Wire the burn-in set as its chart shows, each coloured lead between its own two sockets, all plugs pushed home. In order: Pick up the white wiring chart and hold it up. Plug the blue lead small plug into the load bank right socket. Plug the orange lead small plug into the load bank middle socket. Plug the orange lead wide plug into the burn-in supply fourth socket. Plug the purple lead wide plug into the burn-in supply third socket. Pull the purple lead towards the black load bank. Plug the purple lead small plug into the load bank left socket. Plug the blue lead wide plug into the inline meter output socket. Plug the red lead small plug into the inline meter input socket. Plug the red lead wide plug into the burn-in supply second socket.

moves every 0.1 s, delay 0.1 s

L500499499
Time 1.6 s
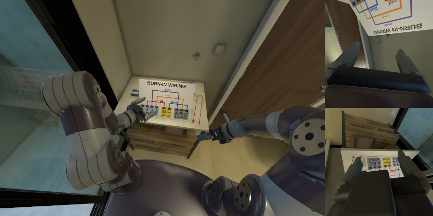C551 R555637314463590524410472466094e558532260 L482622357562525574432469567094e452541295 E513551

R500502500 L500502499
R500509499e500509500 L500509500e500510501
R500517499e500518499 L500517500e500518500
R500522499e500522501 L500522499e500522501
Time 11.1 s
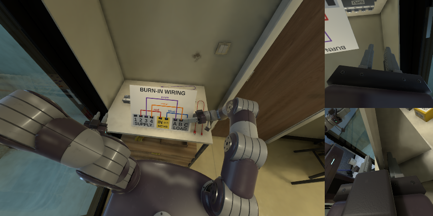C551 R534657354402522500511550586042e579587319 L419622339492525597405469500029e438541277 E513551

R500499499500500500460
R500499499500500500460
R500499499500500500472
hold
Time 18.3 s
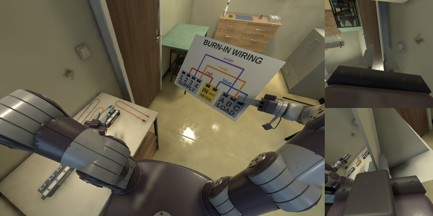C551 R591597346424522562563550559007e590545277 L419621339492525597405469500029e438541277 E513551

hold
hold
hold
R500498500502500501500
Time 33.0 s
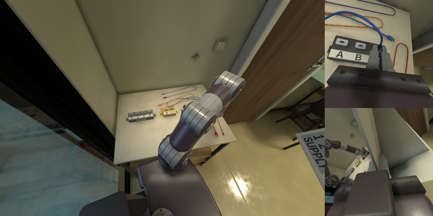C552 R646597217511522597584550479007e587545180 L572665391492561579598489518010e557566328 E570552

L497501497496500500500
L495501498494501500500
L494501500492500501500
R498498500 L494501501492500504500
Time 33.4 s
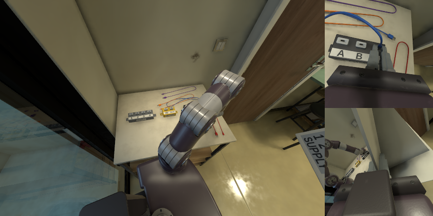C552 R646597217511522597584550479007e587545180 L571665391493564577598489518010e555564328 E570552

L497501502494500506500
L498503502497499506500
L499505503499500504500
L500507503
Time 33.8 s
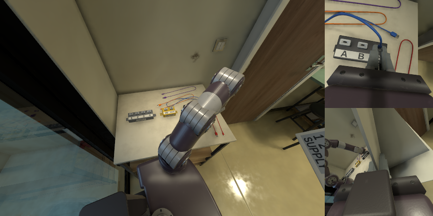C552 R646597217511522597584550479007e587545180 L571665391488570570598498519010e555563329 E570552

L500509503
L499510502
L499510502
hold
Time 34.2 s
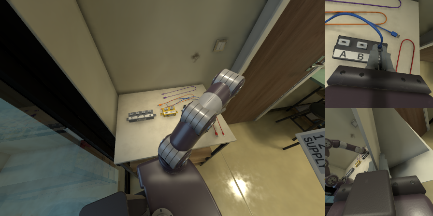C552 R646597217511522597584550480007e588545180 L571667392487569571598499519010e557565330 E570552

hold
L499502501499500500500
L499499501500500500510
L499498501500500500504
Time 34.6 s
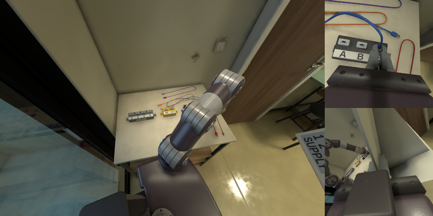C552 R646597217511522597584550479007e588545180 L571667392486569571598499519010e557565330 E570552

hold
hold
L499498499
L500494495500501499500
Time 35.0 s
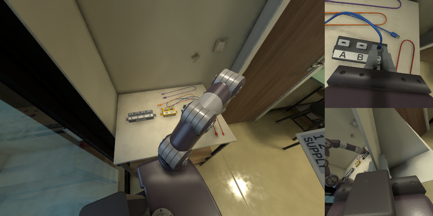C552 R646597217511522597584550479007e587545180 L571666392486569571598499519014e557564329 E570552

L501490491499501498510
L502486487498499495500
L503482484496496489500
L502481483492491481500
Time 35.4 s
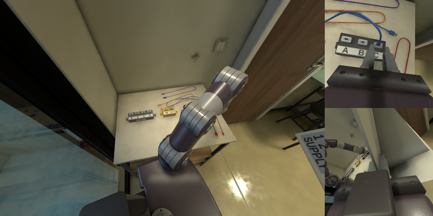C552 R646597217511522597584550479007e587545179 L572661387491571570598494520024e555560326 E570552

L500481485489485475500
L497481488487481471500
L495481490486478470500
L495480492485477470500
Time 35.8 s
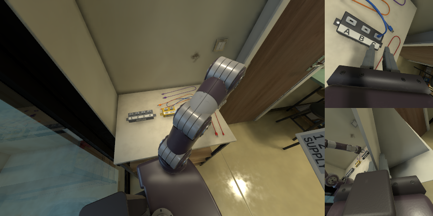C552 R646597217511522597584550479007e587545180 L572653381506582557581463545024e545549321 E570552

L495480493485477470500
L494479493485477471500
L494479493485477471500
L495479494485477470500
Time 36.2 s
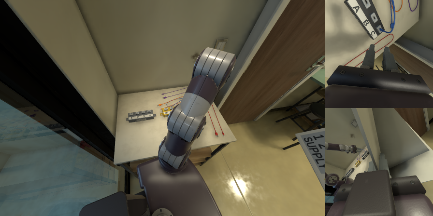C552 R646597217511522597584550479007e587545180 L571644378527586544539449577024e533541317 E570552

L495478495486477470500
L494479497489476473500
L491481499491474476500
L487485502493472478500
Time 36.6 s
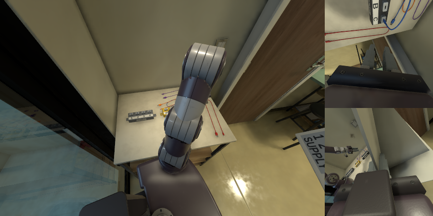C552 R646597217511522597584550479007e588545180 L569634376547577543487458590024e524536313 E570552

L482490506494472480500
L478494509495472482500
L476497510497472484500
L475498511498472486500
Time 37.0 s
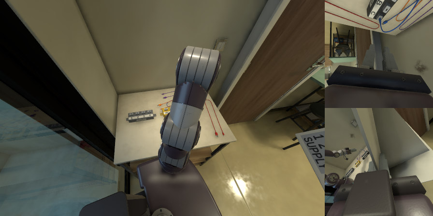C552 R646597217511522597584550479007e588545180 L560630379547567557439477576024e519535308 E570552

L474498511499473488500
L473498510500474489500
L473498510502474491500
L473499510502475493500
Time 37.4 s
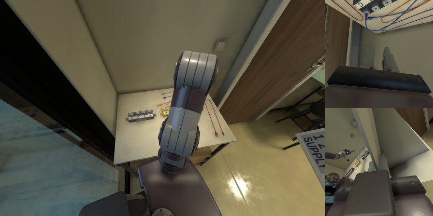C552 R646597217511522597584550479007e588545180 L549630384533559574411493545024e518537307 E570552

L473499510503475494500
L472498510503475495500
L471499509503476497500
L472499509503476498500
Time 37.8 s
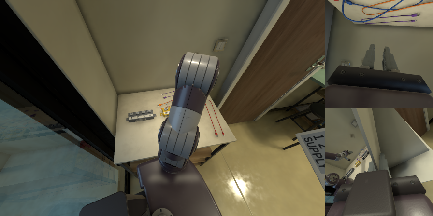C552 R646597217511522597584550479007e588545180 L537629388508554584400501509024e519538307 E570552

L472499509504475498500
L472498508504474498500
L472498507503474499500
L472499507503474499500
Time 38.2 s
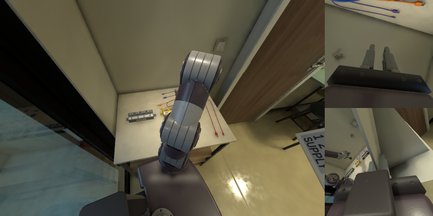C552 R646597217511522597584550479007e588545180 L524629392477551583405505471024e523540312 E570552

L472499506503473498500
L473500505503471497500
L474502504503470497500
L476508503502470497500
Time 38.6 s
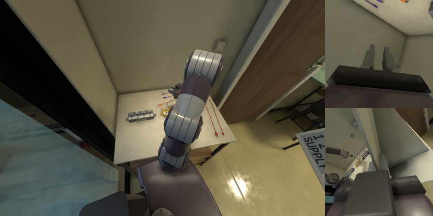C552 R646597217511522597584550479007e588545180 L512630394446549568426511434024e527543319 E570552

L480514501500470496500
L484521499499470494500
L486527496498469493500
L488530495497468492500
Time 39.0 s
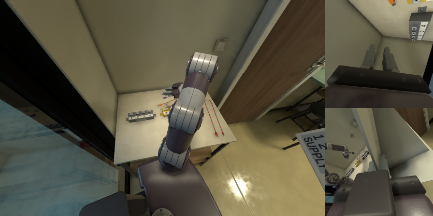C552 R646597217511522597584550479007e588545180 L504638394425555537465515407024e531550331 E570552

L490531495498468490500
L490531494498468488500
L491530494498468486500
L493530495498469485500
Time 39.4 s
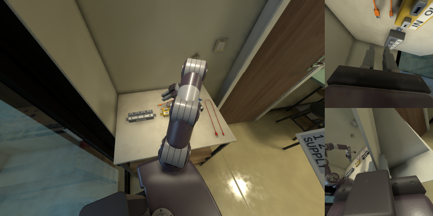C552 R646597217511522597584550479007e587545179 L500652391427568496517512402024e529562345 E570552

L494529496498472485500
L495523497498479488500
L496517498499486492500
L498509498500494496500
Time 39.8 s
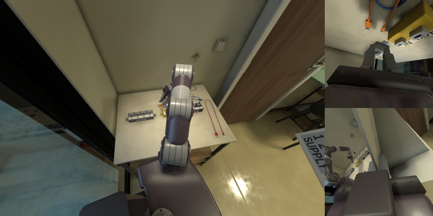C552 R646597217511522597584550479007e588545179 L498663390449580469553501415024e521573354 E570552

hold
L500498499500500499500
hold
hold
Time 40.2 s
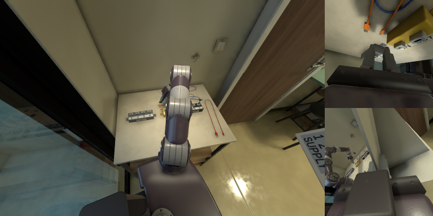C552 R646597217511522597584550479007e588545179 L498665390452581467556500417024e519575356 E570552

L505509502498501504495
L511518504496501508500
L513519506495501509500
L513515506495502509500
